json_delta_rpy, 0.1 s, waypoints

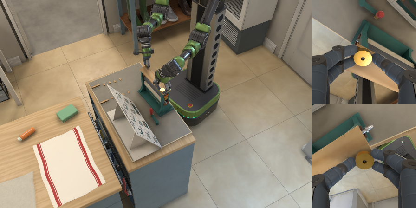R 629 122 1107, 0 -1 -100, -55 -83 1, 23, tips 0 -21 144, 12 19 145, -12 20 145. L 706 341 1108, 0 0 -100, 28 -96 0, 24, tips 0 21 144, 12 -19 145, -12 -21 145. Base. Camera 1569 1249 2571, -41 -46 -79, -73 68 -2

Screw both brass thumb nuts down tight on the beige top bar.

{"right": {"position": {"x": -0.3, "y": -0.7, "z": -0.7}, "rotation": {"roll": 0.2, "pitch": 0.1, "yaw": 58.8}, "grip": 0.17, "thumb": {"thumb_x": 0.0, "thumb_y": 0.9, "thumb_z": -0.2}, "index": {"index_x": 0.0, "index_y": -0.9, "index_z": 0.3}, "middle": {"middle_x": 0.0, "middle_y": 0.0, "middle_z": 0.1}}, "left": {"position": {"x": -0.5, "y": 0.1, "z": -0.7}, "rotation": {"roll": 0.2, "pitch": -0.1, "yaw": 59.2}, "grip": 0.16, "thumb": {"thumb_x": 0.0, "thumb_y": -1.2, "thumb_z": -0.1}, "index": {"index_x": 0.0, "index_y": 1.0, "index_z": 0.4}, "middle": {"middle_x": 0.0, "middle_y": 1.3, "middle_z": 0.3}}, "base": {"forward": -0.1, "left": 0.1, "turn_left": 0.0}}
